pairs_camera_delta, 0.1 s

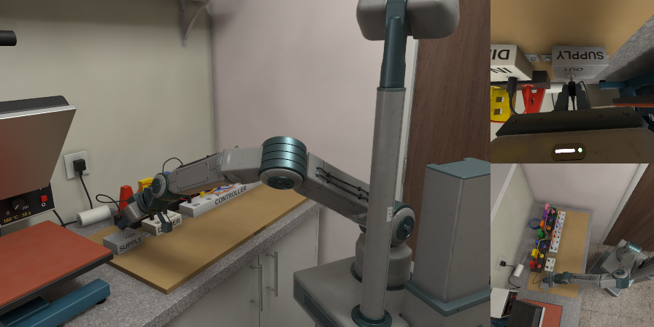R -359 177 1124, -69 51 52, -45 26 -85, 13. Base. Camera 568, -2 -96 -29

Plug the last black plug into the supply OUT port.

position x=+0 y=+5 z=+2 grip=-12 | base forward=+0 left=+0 turn_left=+0.0
